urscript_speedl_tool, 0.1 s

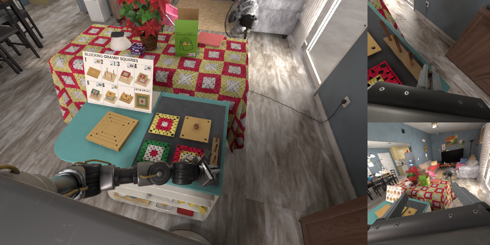R 520 182 210, -25 7 97, 96 -6 26, 110. L 139 715 303, 69 64 33, 43 0 -90, 7. Base. Camera 1584, 0 79 62, 100 0 0

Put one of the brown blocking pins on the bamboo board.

speedl(in_tool([0.000, 0.000, 0.000, 0.00, 0.00, 0.00]), a=5) # right
rq_move(0) # right
speedl(in_tool([0.057, -0.002, -0.045, 0.07, 0.01, -0.06]), a=5) # left
rq_move(254) # left
set_base([0.000, 0.000, 0.00])
